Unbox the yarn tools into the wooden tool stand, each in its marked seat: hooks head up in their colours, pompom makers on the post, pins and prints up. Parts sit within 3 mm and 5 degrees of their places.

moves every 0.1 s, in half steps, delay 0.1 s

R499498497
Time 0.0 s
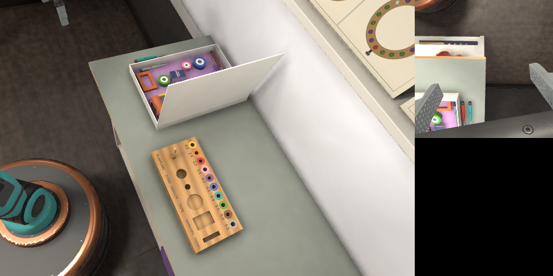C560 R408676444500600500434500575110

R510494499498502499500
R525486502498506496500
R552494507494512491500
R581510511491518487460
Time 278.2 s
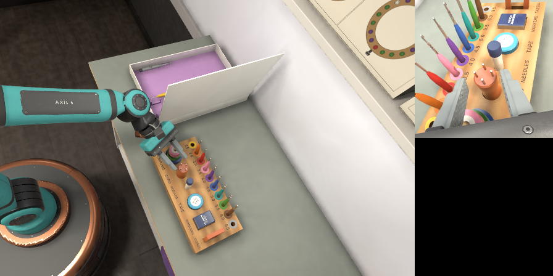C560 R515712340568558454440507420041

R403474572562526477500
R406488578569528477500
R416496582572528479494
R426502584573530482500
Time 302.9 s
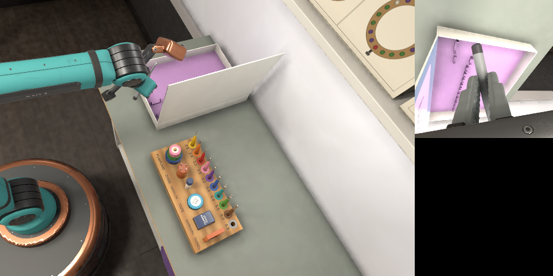C560 R481688387510589544414485549012

R529478382524484473500
R535484385523484474500
R539488385521486473500
R544492384522486476500
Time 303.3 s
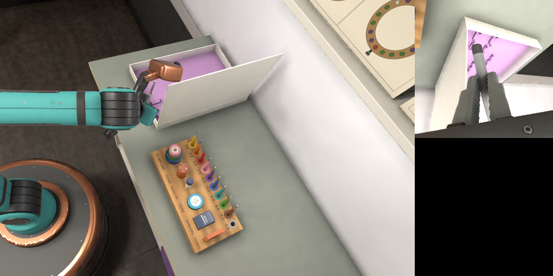C560 R487685367518579559408492539012

R552496379522488476500
R560502377522486476500
R568506377524488477500
R574510381523488479500
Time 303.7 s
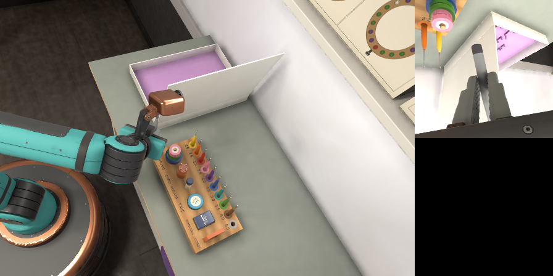C560 R496684347524567570405502531012

R579516385521488482500
R585522391520488484500
R592528395518490486500
R595532401516490489500
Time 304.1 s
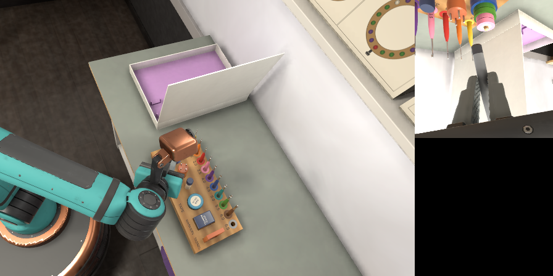C560 R510687328526555580404509525012

R599536406513492494500
R602540413511492497500
R604546421508494503500
R607552430506494506500
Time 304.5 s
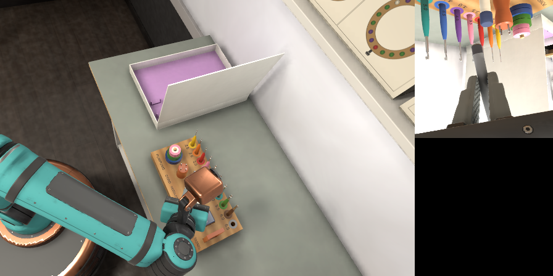C560 R527694312523547585403510521012

R610556437505496508500
R611560444506496509500
R610564453506494509500
R603566463505494508500
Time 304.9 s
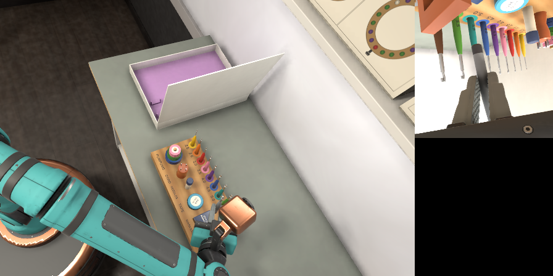C560 R546704302518545587402505518012

R591566475503496507500
R571560485504498505500
R543552492
R522540495502500501500
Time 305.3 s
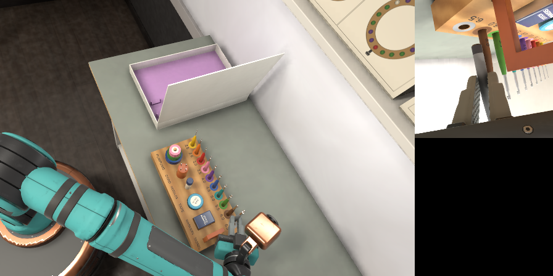C560 R561715298514544589401500515012

R508522498
hold
hold
hold
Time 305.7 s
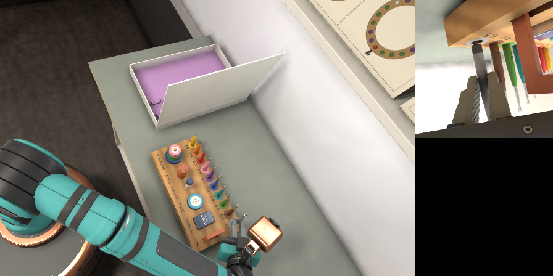C560 R564719298514544589401500516012

hold
hold
hold
R494496501
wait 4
R497498501
R497500501
R498504503
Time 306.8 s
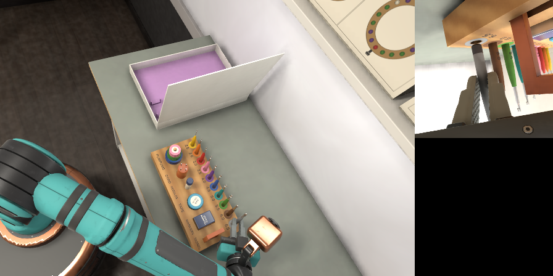C560 R563719298514544589401500516012

R499506502
R497508501
R497510501
R497510501
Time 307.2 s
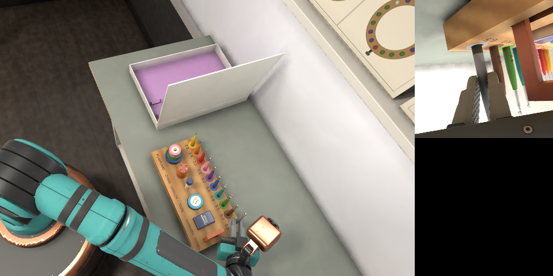C560 R563721298514544589401500516012

R497512501
R497510501
R497510501
R497510501
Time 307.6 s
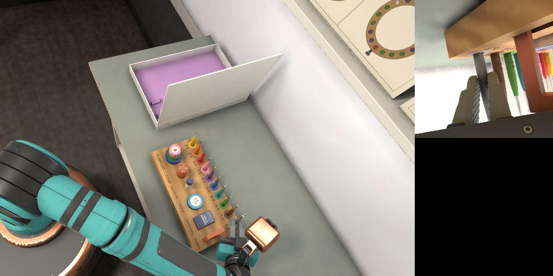C560 R563723298514544589401500516012

R497510501
R498510499
R498508499
R498508499
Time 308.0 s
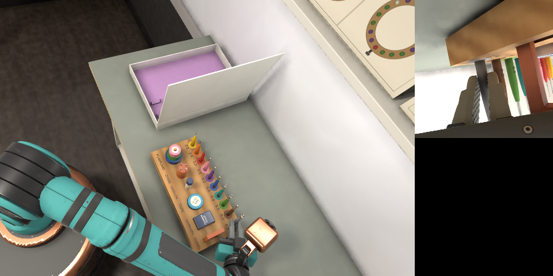C560 R563726298514544589401500516012

R497510501
hold
hold
hold
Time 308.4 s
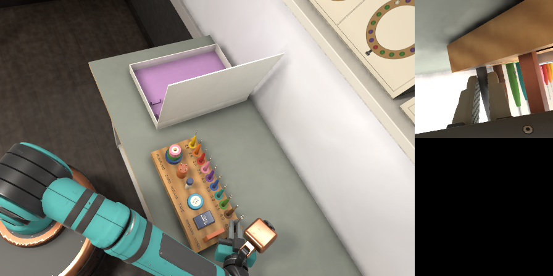C560 R563727298514544589401500516012

R497498501500500500508
hold
hold
hold
R495494492
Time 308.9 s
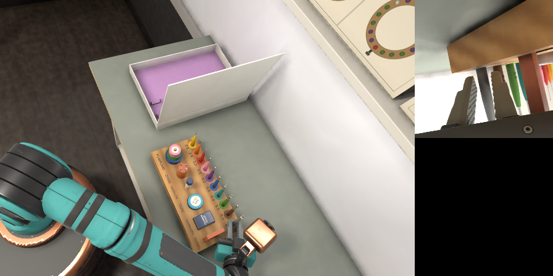C560 R563727298514544589401500516020

R494486475
R490472451
R486456425
R481442406500500500530
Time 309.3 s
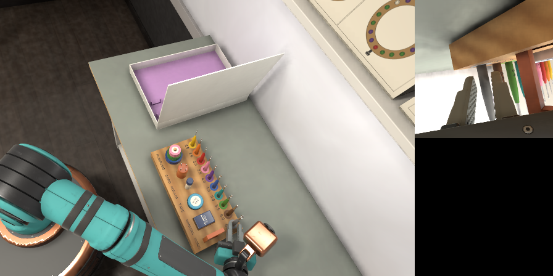C560 R563726295514544589401500516020

R479432395
R480428393
R480436400
R483452414
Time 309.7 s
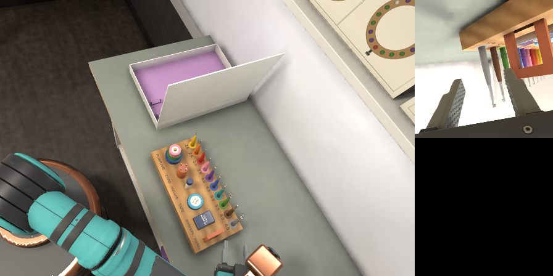C560 R560716278514544589401500516050

R487478438
R491496459
R494504480
hold
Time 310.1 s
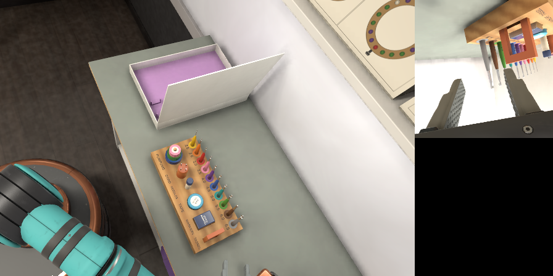C560 R558711266514544589401500516050

hold
hold
hold
hold
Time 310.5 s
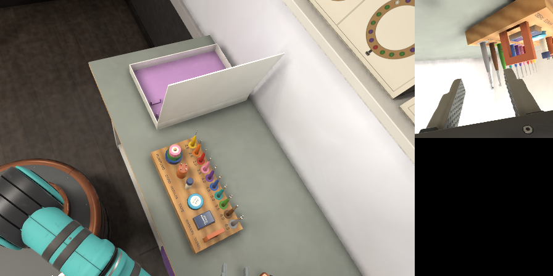C560 R558711264514544589401500516050

hold
hold
hold
hold
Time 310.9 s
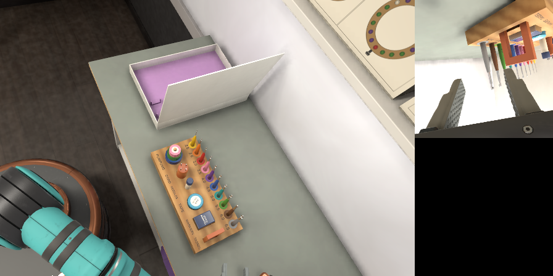C560 R558711264514544589401500516050

hold
hold
hold
hold
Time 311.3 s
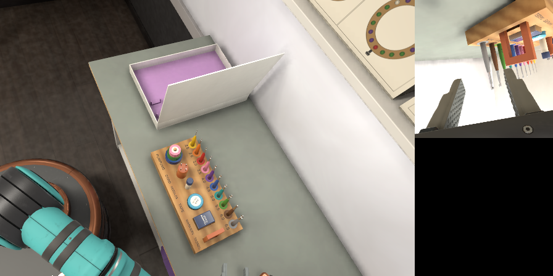C560 R558711264514544589401500516050

done
